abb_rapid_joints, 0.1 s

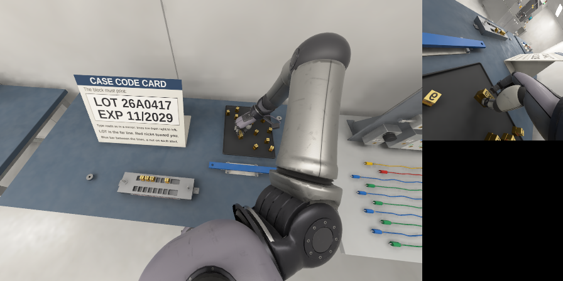R joints 126 32 -21 93 -138 53 31, 409 -316 50, 0 1 -100, 22 98 1, 2, tips 13 29 105, 13 50 106, 5 37 59, -8 34 52. Torso joints 837. Base. Head -25 59. Camera 113 -31 644, 46 -21 -86, -42 -91 0
MoveAbsJ [126.1,32.3,-20.7,92.9,-137.6,53.3,31.0], vmax, fine, tool0;
g_MoveTo 1.8;
Set_thumb [12.5,28.7,104.9];
Set_index [13.1,49.5,105.9];
Set_middle [5.2,36.7,58.7];
Set_ring [-8.3,33.9,52.5];
Set_torso [837.4];
Set_base [0.0,0.0,0.0];
Set_head [-24.6,59.4];

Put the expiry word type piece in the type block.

MoveAbsJ [132.1,27.9,-20.5,100.2,-140.8,53.0,30.2], vmax, fine, tool0;
g_MoveTo 0.0;
Set_thumb [13.5,38.7,101.9];
Set_index [15.2,39.0,102.8];
Set_middle [5.2,36.7,55.7];
Set_ring [-8.3,33.9,50.5];
Set_torso [838.3];
Set_base [0.1,0.0,0.0];
